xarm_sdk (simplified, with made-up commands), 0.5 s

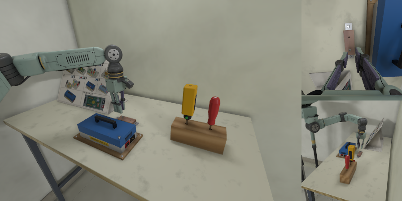R 711 63 876, -1 0 -100, -100 6 1, 21. Base. Camera 274 -333 1182, 80 42 -43, 46 -89 -3
arm.set_servo_cartesian([710.9, 62.8, 876.3, 179.6, -0.2, -93.2])
arm.set_gripper_position(148)
base.move(0.0, 0.0, 0.0)

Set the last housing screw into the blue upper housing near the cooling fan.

arm.set_servo_cartesian([719.3, 68.2, 857.2, 180.1, -0.1, -93.7])
base.move(-0.2, 0.1, 0.0)
